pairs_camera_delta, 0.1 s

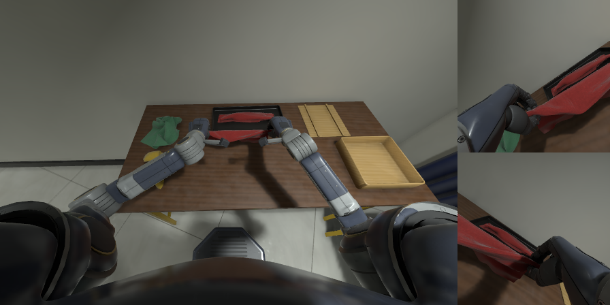R 184 -91 676, -6 18 98, -3 -98 17, 1, tips 16 42 123, 21 58 126, 4 58 125, -13 52 122, -27 55 109. L -95 -84 671, 4 17 98, 3 98 -17, 3, tips 16 -41 123, 21 -58 125, 4 -59 124, -12 -55 121, -28 -57 109. Base. Head 0 57. Camera 674, 0 -54 -84

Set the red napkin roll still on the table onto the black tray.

R: position x=+14 y=-14 z=+10 rotation rx=+0.4 ry=-0.3 rz=-0.4 grip=-1 thumb thumb_x=+1 thumb_y=+8 thumb_z=-3 index index_x=+0 index_y=-7 index_z=-2 middle middle_x=+0 middle_y=-3 middle_z=-1 ring ring_x=+0 ring_y=+0 ring_z=+0 little little_x=+0 little_y=+0 little_z=+0 | L: position x=+13 y=-11 z=+9 rotation rx=+0.3 ry=-0.1 rz=-0.3 grip=-3 thumb thumb_x=+1 thumb_y=-7 thumb_z=-2 index index_x=+0 index_y=+6 index_z=-2 middle middle_x=+0 middle_y=+2 middle_z=-1 ring ring_x=+0 ring_y=+0 ring_z=+0 little little_x=+0 little_y=+0 little_z=+0 | base forward=+0 left=+0 turn_left=+0.0
